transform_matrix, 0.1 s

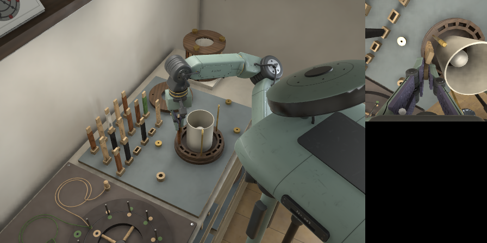R 552 101 1026, 0 0 -100, -42 -91 0, 7. Base. Camera -141 603 1916, 56 -42 -72, -60 -80 0
matrix: 0.909 -0.417 0.003 0.552 -0.417 -0.909 0.001 0.101 0.003 -0.002 -1.000 1.026; gripper: 0.007
base: 0.000 0.000 0.000

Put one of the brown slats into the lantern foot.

matrix: 0.909 -0.417 0.002 0.552 -0.417 -0.909 0.001 0.101 0.002 -0.002 -1.000 1.026; gripper: 0.024
